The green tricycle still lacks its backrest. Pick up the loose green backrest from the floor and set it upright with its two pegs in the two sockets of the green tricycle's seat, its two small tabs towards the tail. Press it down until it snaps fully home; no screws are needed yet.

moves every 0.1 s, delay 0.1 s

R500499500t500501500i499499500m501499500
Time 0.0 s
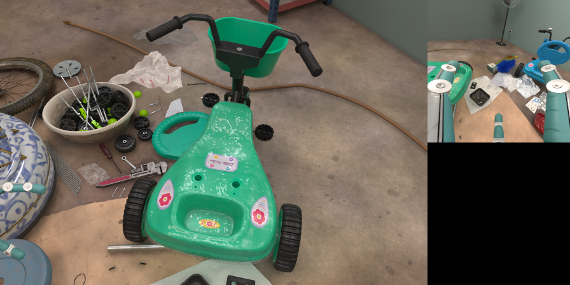C549 R415652322594527477469532410142t500418647i571541647m429541647e318653394

Rt500503500i494497501m506497501
Rt500504501i478488506m522488506
R499500501t500505501i478488505m522488505
Rt500506501i478487504m522487504
Ri478487501m522487501
Rt500506500i479487499m521487499
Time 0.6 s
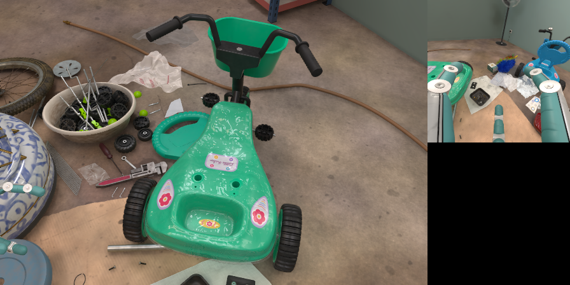C549 R415652322594527477469532410109t500424648i549528652m451528652e318653394

Rt500507500i479488498m521488498
Rt500509500i481489497m519489497
Rt500511499i483490496m517490496
Rt500511499i484491496m516491496
hold
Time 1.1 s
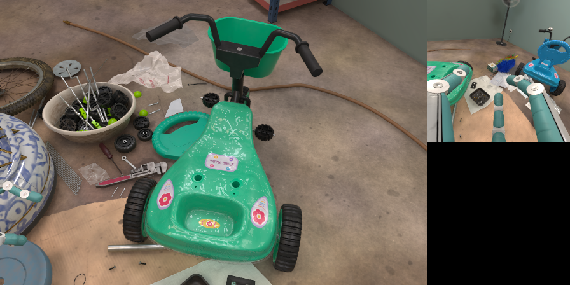C549 R415652322594527477469532410055t500437648i519511650m481511650e318653394

Rt500503499
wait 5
R500499501
hold
hold
R500500501
R502504505500499501500
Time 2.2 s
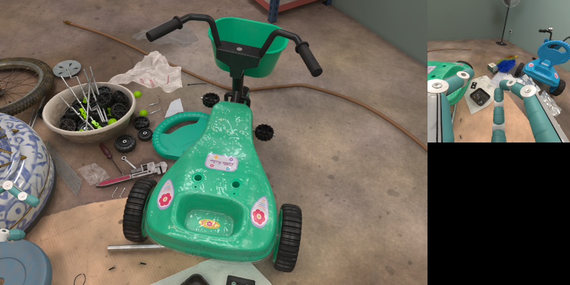C549 R415652322594527477469532410034t500444646i508505647m492505647e318653394

R506510510499498502500
R512519518499496504500
R518526526499494505500
R523532534499492507500
R526535540499491508500
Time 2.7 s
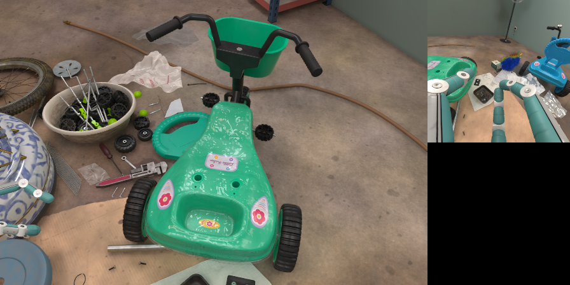C549 R419659329593531482472530409034t500444646i508505647m492505647e318653395

R527535543499491508500
R527533545498492508500e498501502
R525530544498492508500
R524527543498493508500
R523525541498493507500
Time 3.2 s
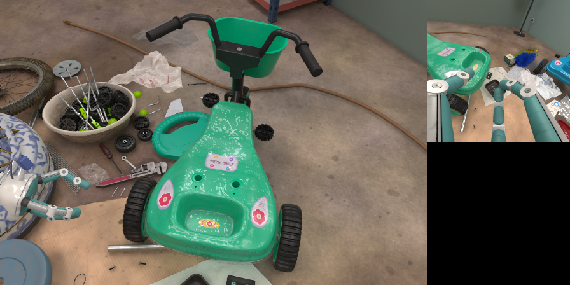C549 R430674347591542492480525405034t500444646i508505647m492505647e317654397

R522523541498493507500
R521522540498493506500
R520520539498494506500
R519520539498494506500
R518518539497494506500
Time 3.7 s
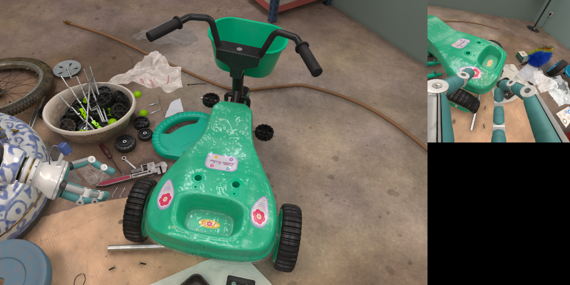C549 R439684364587550499487520403034t500444646i508505647m492505647e321656399

R517518539497494506500
R517518539497494506500
R517518540498495506500e515504512
R517517541498495505500e515504512
R516517542498494505500
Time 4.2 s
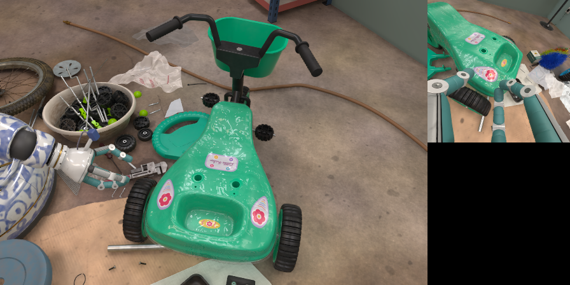C549 R447692381582557503494515401034t500444646i508505647m492505647e328659405

R516517542497494505500
R516517543497494505500
R516518546496494506500
R517519549496493506500
R517520554496493506500
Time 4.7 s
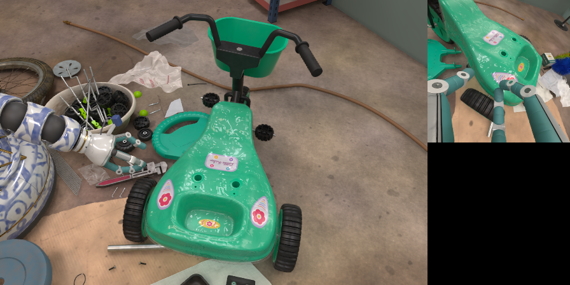C549 R453700399577564507501510400034t500444646i508505647m492505647e334660412

R517520559496492506500
R516521564496492506500
R515522566495491505500e521498531
R515522567495491505500e521498531
R513521566495491505500
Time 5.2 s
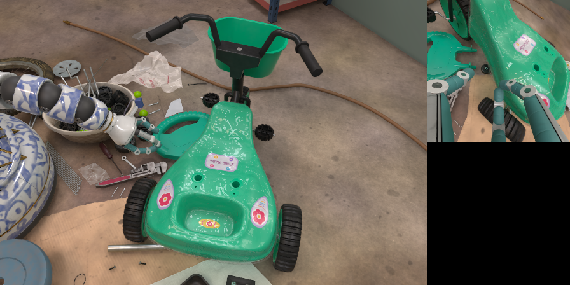C549 R460710425570571510511503401034t500444646i508505647m492505647e344659426

R511521567495491505500
R509520567495490504500
R508519567495490504500
R504521568495490504500
R505518568495491504500
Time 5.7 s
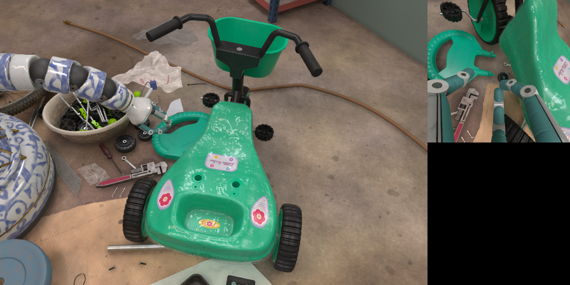C549 R463719454564576513524496403034t500444646i508505647m492505647e352657441

R502518569495490503500
R500517568495490503500
R497518568495490503500
R497517567495490503500
R494517567495490503500
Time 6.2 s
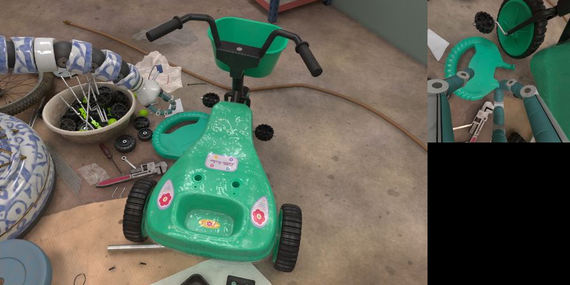C549 R463727483558580515538489408034t500444646i508505647m492505647e359654456

R492515564496490502500
R492512558497491502500
R491511547497493502500
R493508536498494501500
R496505522499496501500
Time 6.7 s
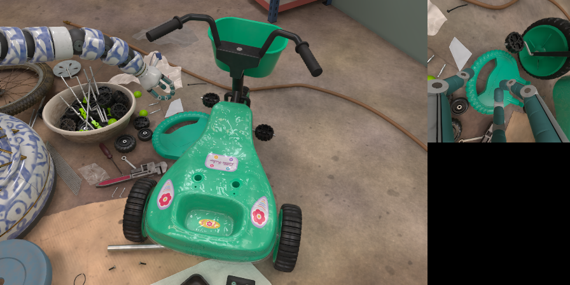C549 R460733508554583516549484414034t500444646i508505647m492505647e367652465

R497503512
hold
hold
hold
R500499499
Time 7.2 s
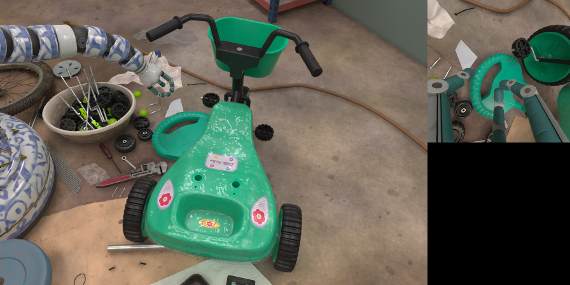C549 R459735513553583517552484416034t500444646i508505647m492505647e369652467

hold
R500501500
R500506500e500509500
R500514500e500517500
R500523500e500525499
R500530500e502529498
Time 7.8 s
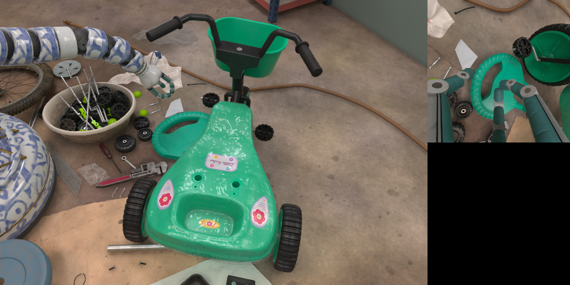C549 R459737513553583517552485416034t500444646i508505647m492505647e369655466

R500531500e502530498
R500530499e501529499
R500528499e500528500
R500527500e500528500
R500526500e500527500
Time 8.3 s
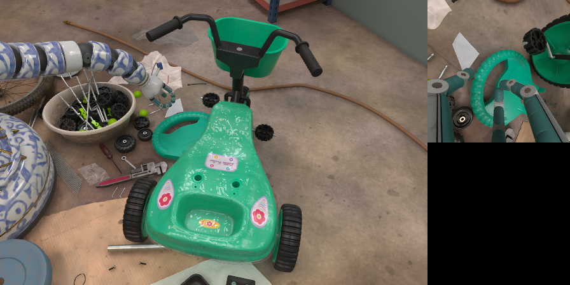C549 R459750513553583517552485416034t500444646i508505647m492505647e370667466

R500525500e500526500
R500522500e498525501
R500516500e497521502
hold
hold
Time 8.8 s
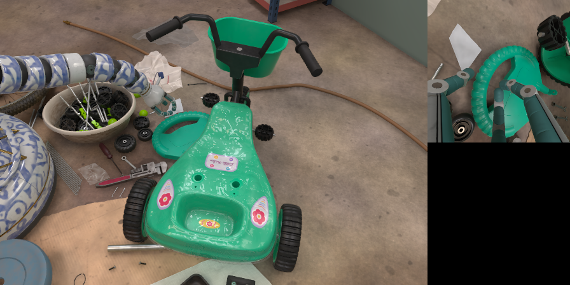C549 R459760513553583517552485416034t500444646i508505647m492505647e369678466

hold
hold
R501507500501500499500
R504514500
R507525501502500499500
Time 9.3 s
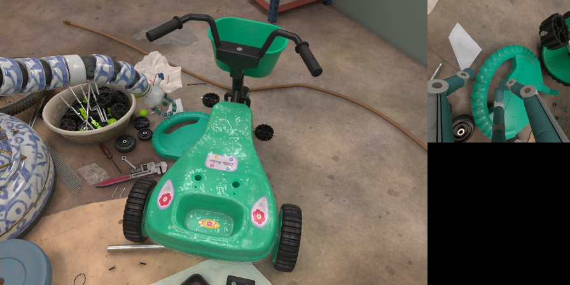C549 R459761513553583518552485416034t500444646i508505647m492505647e369679466

R510531502503500499500
R508535502503500500500
R508532501
R507526501
R507519499
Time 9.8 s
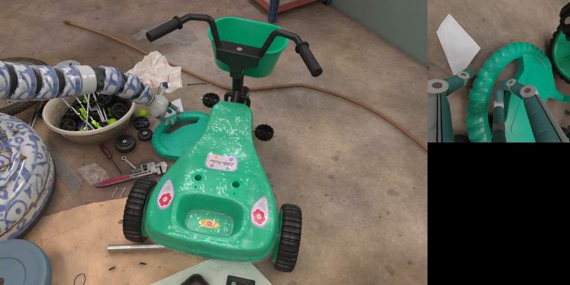C549 R462774514554582520551487415034t500444646i508505647m492505647e379684463

R502512501
hold
R501500500
hold
hold
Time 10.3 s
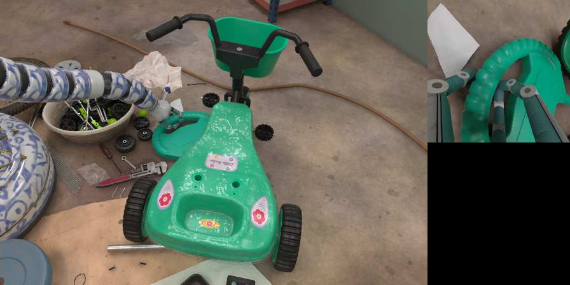C549 R464779514554582520551487415034t500444646i508505647m492505647e384686462

Rt500506500i495497500m505497500
hold
Rt500506500
Rt500505500
Rt500505500
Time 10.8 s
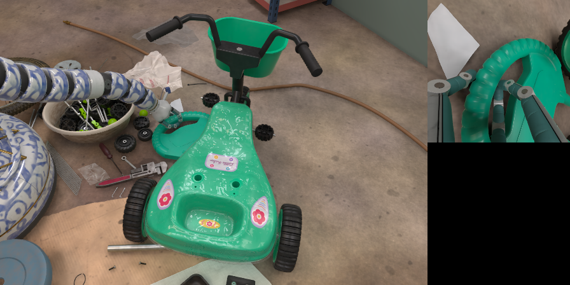C549 R464779514554582520552487415027t500449646i507503648m493503648e384686461

Rt500505500
Rt500501500
Rt500513498i482490488m518490488
Rt500526493i468483472m532483472
Rt500536488i461478458m539479458
hold
Rt500536488i461479459m539479459
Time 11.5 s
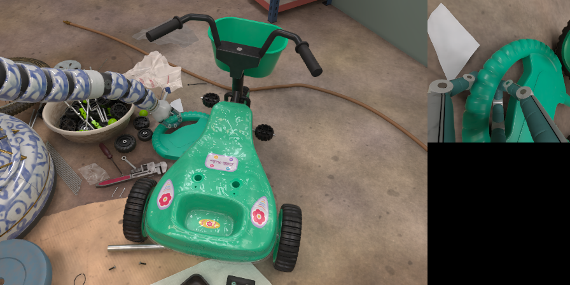C549 R464779514554582520552487415020t500456646i505501647m495501647e384686461

hold
Rt500535488
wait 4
R500498500
R499493500
R498486499
R493478495501501501500
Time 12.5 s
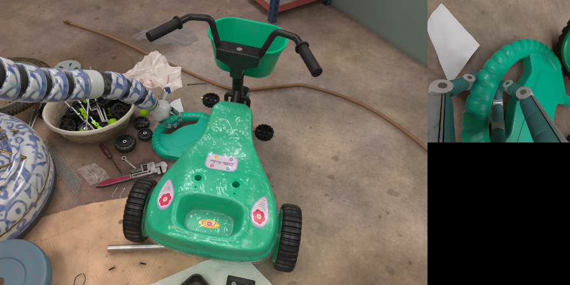C549 R464779514554582520552487415019t500456646i504501647m495501647e384686462

R489471492502501501500m540479458
R480470487504502502500e458498497
R476471482505502503500e455501491
R471473480506502503500e454502488
R470472479507502503500
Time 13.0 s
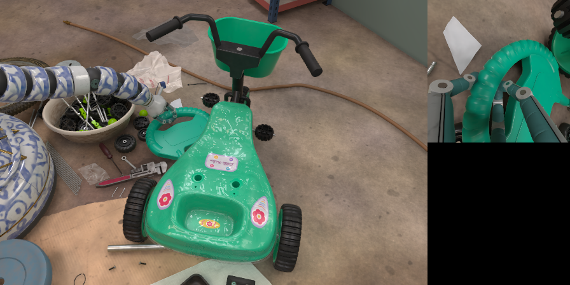C549 R458768510551583523551493414019t500457646i504502647m494501647e370684461

R467471477509502505500
R467468475511502506500
R469464473514502507500
R474457474517501507500
R480453475519500508500
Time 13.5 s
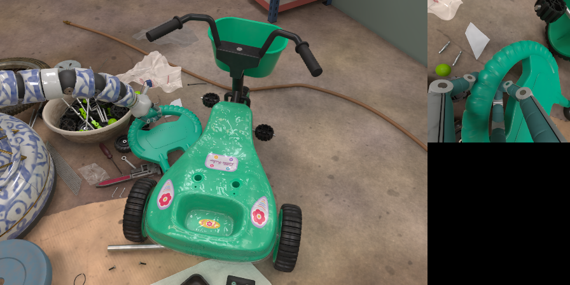C549 R445755500545582535548510413019t500457646i503502647m494502648e353682454

R487448476521500508500
R491447475522500508500
R495446475523499508500
R496447473523499508500
R498447470522499508500
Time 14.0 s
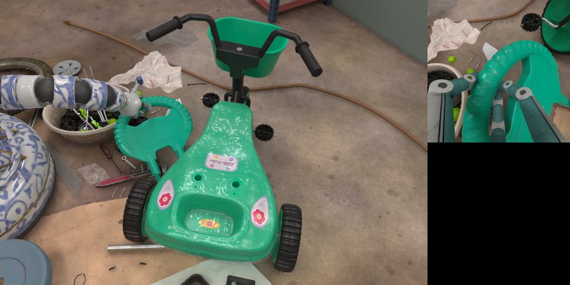C549 R439735489535573558544542421019t500457645i503502647m494502648e348678444

R499449469522499508500e519496481
R502450468521499507500e522504472
R502452469520499507500e522509467
R503454469519499507500e523509466
R504454468519499507500e524508467
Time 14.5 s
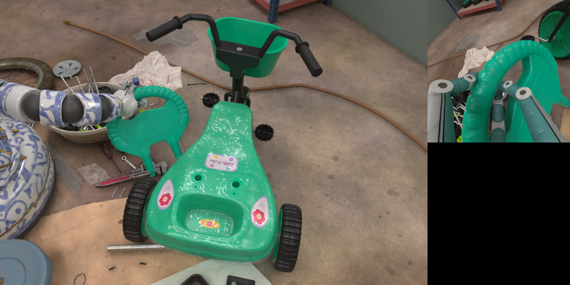C549 R439713477528555579539569438019t500457645i503502647m494502648e355677435

R505455467519499507500e524509465
R507454466518500507500e522513456
R509452464518500507500e521516447
R510449461519501508500e521516442
R512447459519501508500e520512442
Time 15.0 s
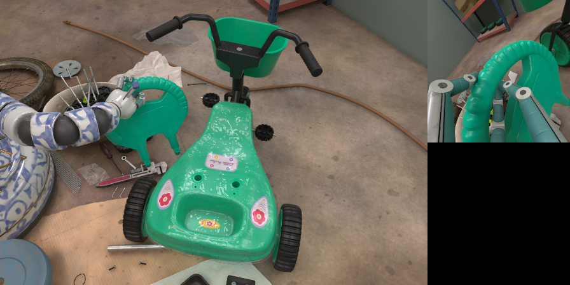C549 R442693463525534591531586459019t500457645i503502647m494502648e364682419

R514447458519502507500e519509443
R518447458518503506500e518506442
R521447457516504506500e516502439
R524449457515506506500e513498437
R528451457513507505500e513493436
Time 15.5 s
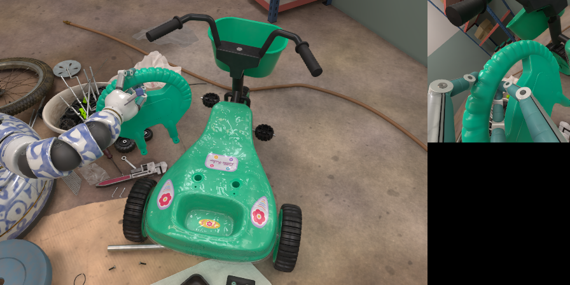C549 R449671446525513596520596482019t500457645i504502647m494502648e372685395

R531454457511508505500e515490447
R535457458508510505500e519487459
R540461457505512504500
R544467459502514504500
R548472458500515504500
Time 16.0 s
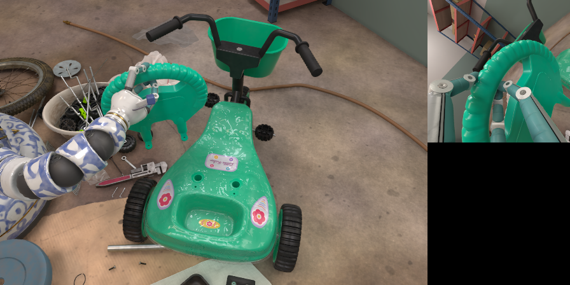C549 R463652427536502593510599494019t500457645i504502647m494502648e380681373

R551478459497516504500
R553485460496517503500
R554490460495518503500
R552496463495517503500i462478458e517483477
R547501467495516503500e514485481
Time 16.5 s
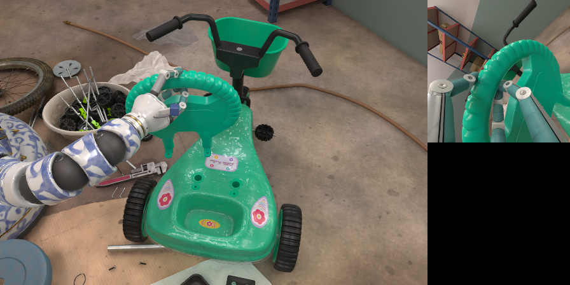C549 R486643410555507583503599489019t500457645i504502647m494502648e391673361

R539504474496513502500e511489487
R530504480497511501500
R521505486498508500500
R515504491498506500500
R510503494
